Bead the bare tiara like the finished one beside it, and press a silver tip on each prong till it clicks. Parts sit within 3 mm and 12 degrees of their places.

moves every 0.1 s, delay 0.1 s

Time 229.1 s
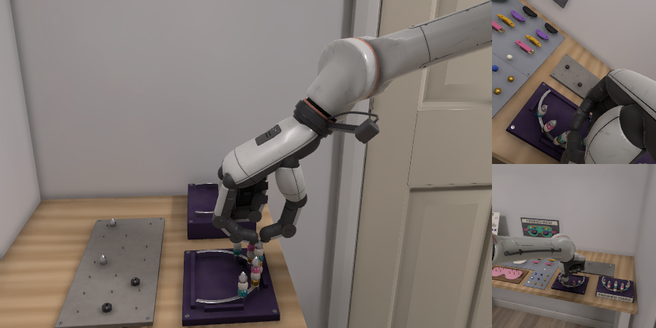C521 R507593411500600500400500491000t524553652i527577655m509562602r486558591l470556581e635498391

Rt500499501i499505501m500500501r500500501l500500501
Rt500499502i499505502m500500502r500500502l500500502
Rt500499502
Rt500499501m499500502r500500502l501500502
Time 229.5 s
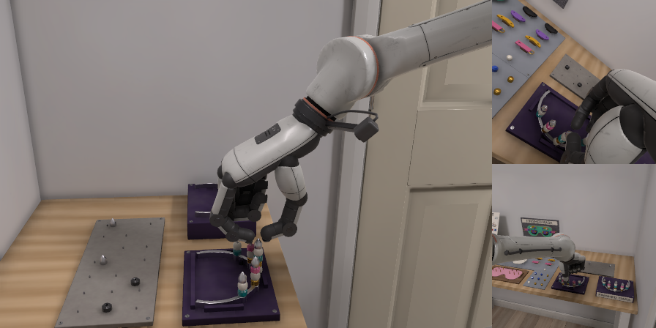C521 R507593411500600500400500491000t524551653i526582656m509562603r486557592l469556582e635498391

R500499500l501499501
R500494501t500499500l501499501
R497489501i499501500
R485488503500497500500
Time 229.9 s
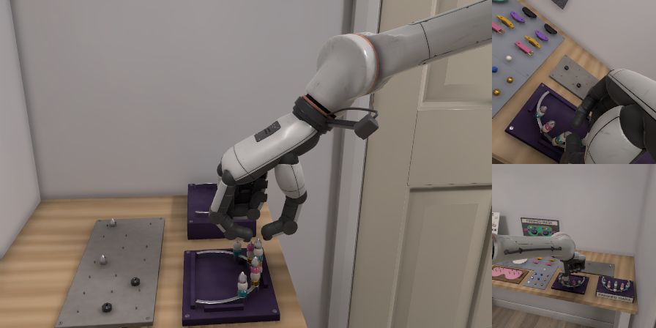C521 R507591411500600500400500491001t524550654i526583656m509562605r486557594l470555584e635498391

R471491505500495500500
R459496508500493500500
R452501509500492500500
R450505510500492500500
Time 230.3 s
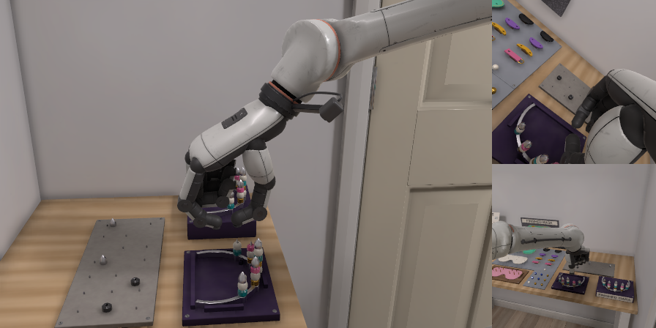C521 R493588414501600500402501482002t524550654i525584656m509562605r486557594l470555584e623498395

R450507510500491501500
R451509509499491502500i501500500
R451511509499492502500
R452513510500493502500
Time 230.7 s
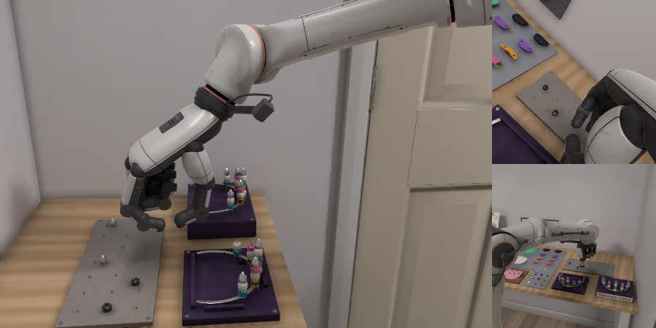C521 R471592418502600500405501469002t524549654i526584656m509562605r486557594l470555584e599502402

R453515510500493502500
R457518509500493502500i499500500
R463519507500494502500
R475517505500496502500
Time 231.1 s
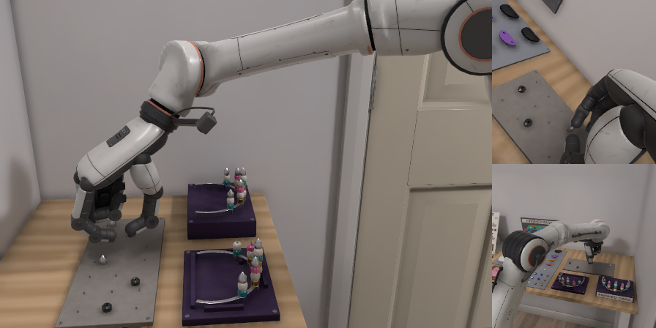C521 R451600422502600500409502458002t524549654i526584656m509562605r486557594l470555584e578514409

R488514502500498502500
R497506501
hold
hold
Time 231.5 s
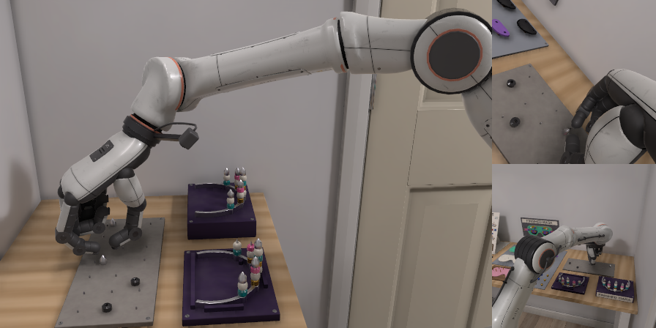C521 R446605423500600500410500456002t524549654i526584657m509562605r486557594l470555584e570520411

hold
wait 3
R502499499
hold
hold
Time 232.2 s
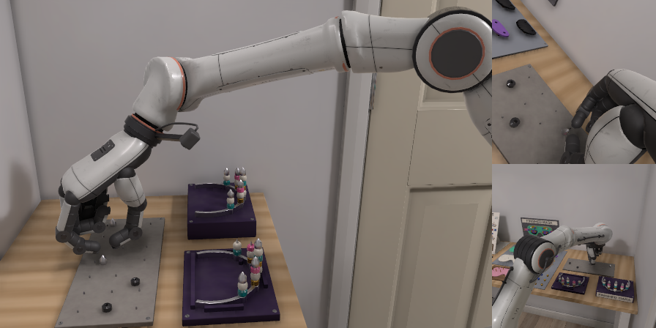C521 R446605423500600500410500456002t524549654i526584657m509562605r486557594l470555584e571520411

R501498500
Ri501500500
R500501498m499500500
R497506495
R497509495
